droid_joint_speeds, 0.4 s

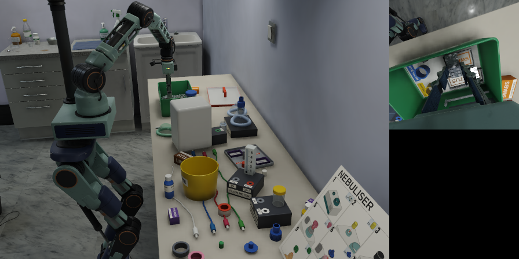R joints -40 50 26 83 -24 53 71, 350 481 66, 0 0 -100, -3 100 0, 35. Torso joints 347. Base. Camera 362 -1514 793, 6 90 -43, 100 -7 -2

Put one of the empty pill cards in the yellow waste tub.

[0.02, -0.06, 0.02, -0.02, 0.03, 0.08, -0.03, 0.78, 0.000, 0.000, 0.000, 0.000]
